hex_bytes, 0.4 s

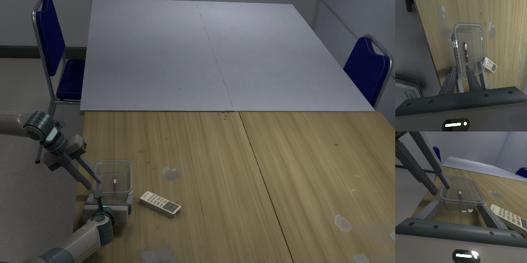R -186 1119 1337, 2 27 96, 100 -5 -1, 105. L -250 1082 1343, 57 82 6, 81 -58 9, 30. Camera 1141, 4 54 84, 100 -8 0

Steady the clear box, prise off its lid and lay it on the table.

800800800800800800450809803804800800800FF8
